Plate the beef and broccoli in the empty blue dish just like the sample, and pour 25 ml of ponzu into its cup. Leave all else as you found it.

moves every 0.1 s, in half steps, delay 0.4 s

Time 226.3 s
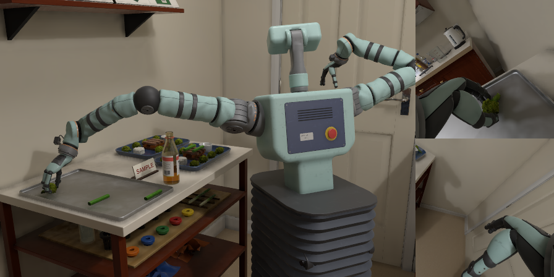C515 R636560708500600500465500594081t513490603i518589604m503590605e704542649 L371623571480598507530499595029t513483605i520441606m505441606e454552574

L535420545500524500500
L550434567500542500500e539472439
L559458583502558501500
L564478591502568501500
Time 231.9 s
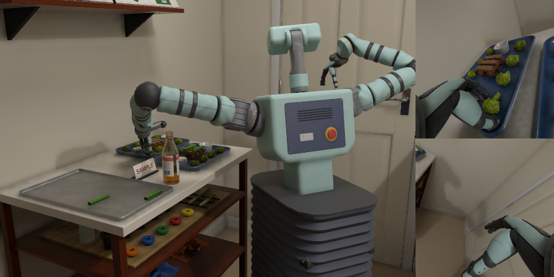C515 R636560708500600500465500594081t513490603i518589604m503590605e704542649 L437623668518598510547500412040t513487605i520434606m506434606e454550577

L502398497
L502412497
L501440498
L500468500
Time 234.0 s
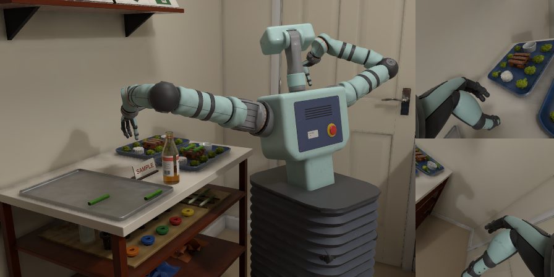C515 R607560727500600500441500580081t513490603i518589604m503590605e688542690 L427597634515598515570500428040t513487605i520435606m506434606e472547547

B513488564
B512489556
B510491547
B508493538
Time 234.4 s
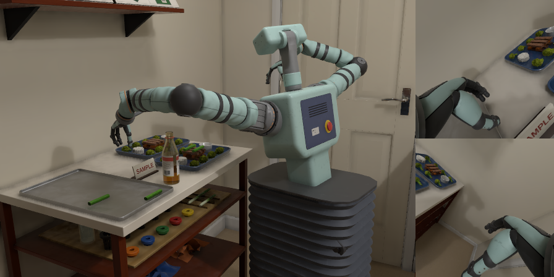C515 R579560738500600500424500565081t513490603i518589604m503590605e666542720 L425597605511598518584500446040t513487605i520435606m506434606e489547531

B505495527
B503497515
hold
hold
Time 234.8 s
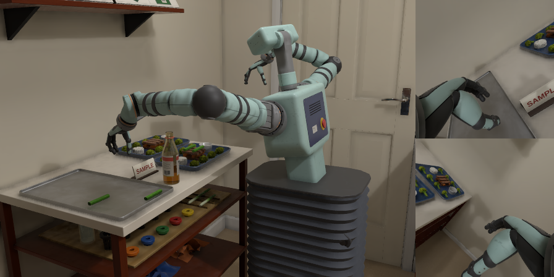C515 R556560741500600500413500550081t513490603i518589604m503590605e646542739 L428597583508598519593500462040t513487605i520435606m506434606e505547521

hold
hold
hold
L489502478497504501500t500495500i500506500m500506500
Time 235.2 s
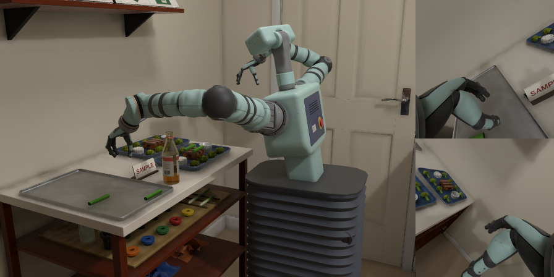C515 R549560741500600500411500545081t513490603i518589604m503590605e639542743 L430597576507598520594500467040t513487605i520435606m506434606e510547518

L476508452494508503500
L460516427487516507500t500498499i499502499m500503499
L449524407482522508500t500495499i499504499m500503499
L447528406479524509500t500498500i500501500m500501500
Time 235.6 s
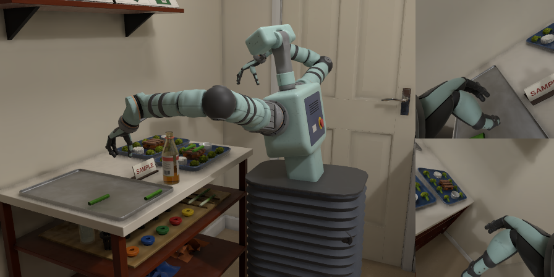C515 R549560741500600500411500545081t513490603i518589604m503590605e639542743 L430597576507598520594500467040t513487605i520435606m506434606e510547519

L455530417481522510500t500498500i500502500m500502500
L470532442487514507500t500498500i500501500m500502500
L486530467494506503500t499500500i500499500m499500500
L496516486496502503500i500499500m500499500
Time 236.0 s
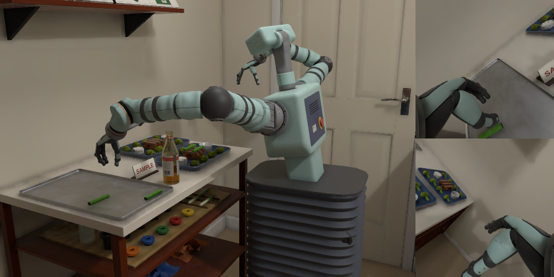C515 R549560741500600500411500545081t513490603i518589604m503590605e639542743 L421601561505599510590500456030t513483604i520440605m505439605e507548520

Lt500501500m500499500
hold
hold
hold
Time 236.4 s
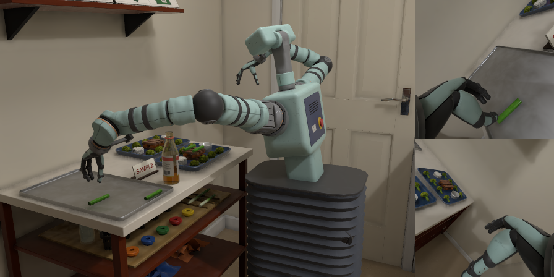C515 R549560740500600500411500545081t513490603i518589604m503590605e639542743 L413609547501600501584500446026t513480604i520442605m505441605e502550522

hold
hold
L505514507
L510532515
L510550515502502501500
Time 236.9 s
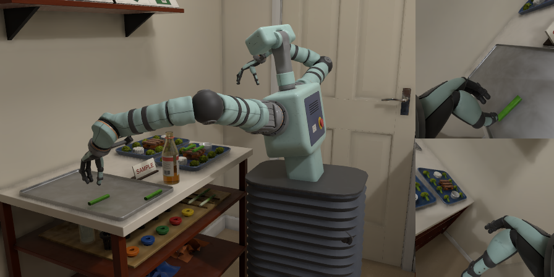C515 R549560740500600500411500545081t513490603i518589604m503590605e639542743 L413610547500600500584500446028t513481604i520441605m505440605e502550522

L508558511
L506548506
L503532502
L504514500
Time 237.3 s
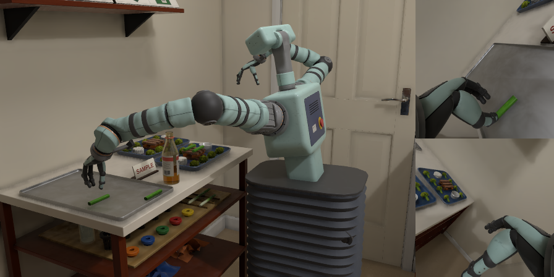C515 R549560740500600500411500545081t513490603i518589604m503590605e639542743 L414615549500600500584500446028t513481604i520441605m505440605e501550522

hold
hold
Lt500498500i500502500m500503500
Lt500495500i500505500m500505500
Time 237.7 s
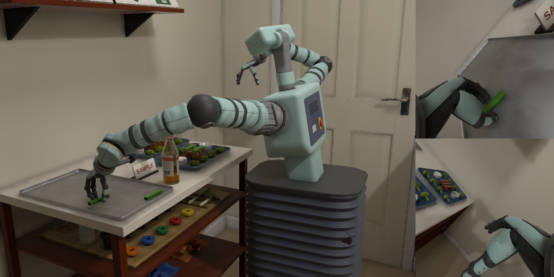C515 R549560740500600500411500545081t513490603i518589604m503590605e639542743 L415625550500600501584500445028t513481604i520441605m505440605e499553523

Lm500505500
Lt500496500i500505500m500505500
Lt500496500i500505500m500505500
Li500505500m500505500
Lt500496500i500505500m500505500
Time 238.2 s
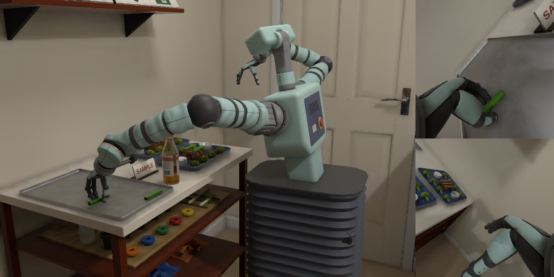C515 R549560740500600500411500545081t513490603i518589604m503590605e639542743 L415625550500600500584500445024t513479604i520443605m505443605e499553523

Lt500496500i500505500m500505500
Lt500501500m500503500
Lt500496499i499502499m500501499
Lt500494498
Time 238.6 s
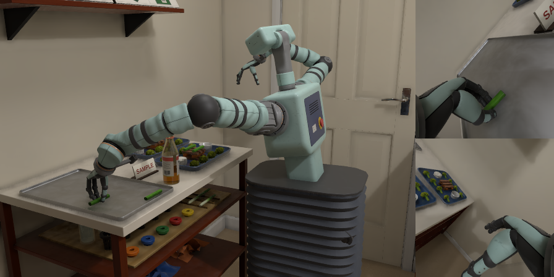C515 R549560740500600500411500545081t513490603i518589604m503590605e639542743 L415625550500600500584500445013t513475604i520449605m505449605e499553523

Lt500492498i500502499m500502499
Lm500503499
Lt501494499i500503499m500504499
hold
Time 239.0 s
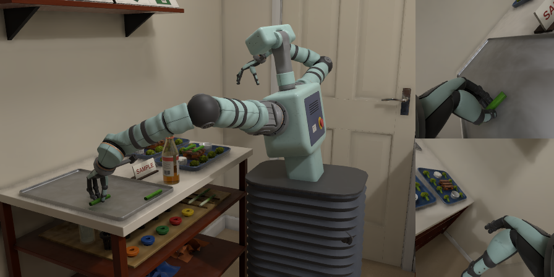C515 R549560741500600500411500545081t513490603i518589604m503590605e639542743 L415625550500600500584500445010t513475605i520452606m505452606e499553523

L502494501
L502474501
L503450504
L505428524
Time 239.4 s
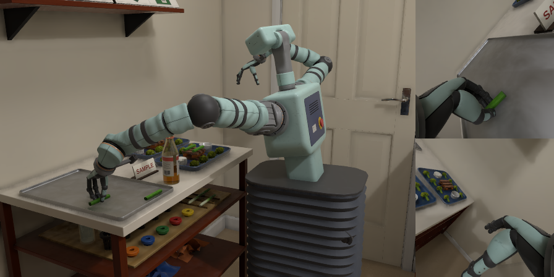C515 R549560740500600500411500545081t513490603i518589604m503590605e639542743 L415625550500600500584500445009t513473604i520451605m506451606e499553523

L508414551
L511428579
L513452604
L515472616
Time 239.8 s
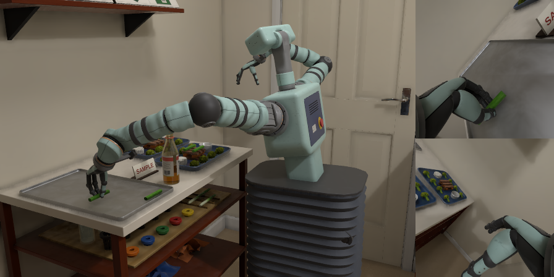C515 R549560740500600500411500545081t513490603i518589604m503590605e639542743 L415620550500600500584500445009t513473605i520452605m506452606e501551523

L515484621e466496529
L515490621
L516494619500498500500
L518496620
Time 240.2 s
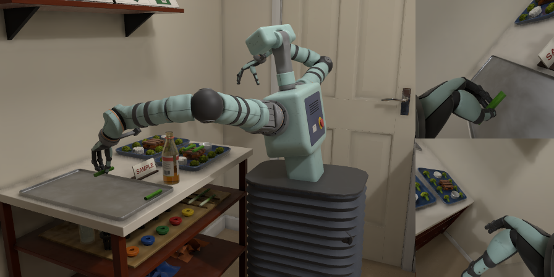C515 R549560740500600500411500545081t513490603i518589604m503590605e639542743 L417605567500600500584500445009t513473605i520452605m506452606e501549523

L517496622
L515496621
L516498619e451492576
L516496619e453492584
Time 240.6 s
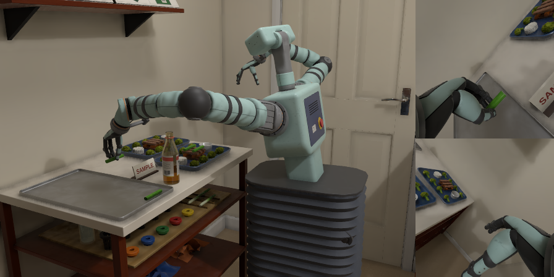C515 R549560741500600500411500545081t513490603i518589604m503590605e639542743 L420604594500600500584500446009t513473605i520452605m506452606e492548531

L516496619502498501500
L516496619
L514496618
L515496616
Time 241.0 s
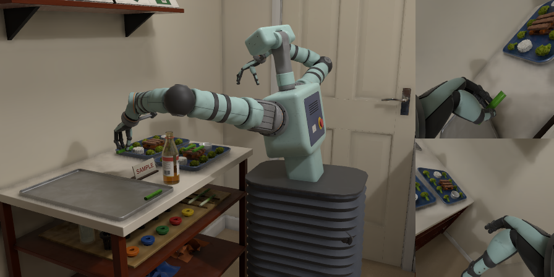C515 R549560741500600500411500545081t513490603i518589604m503590605e639542743 L423604621500600500584500446009t513473605i520452605m506452606e481548546

L517498617
L516498619e494502613
L514496618
L514494618
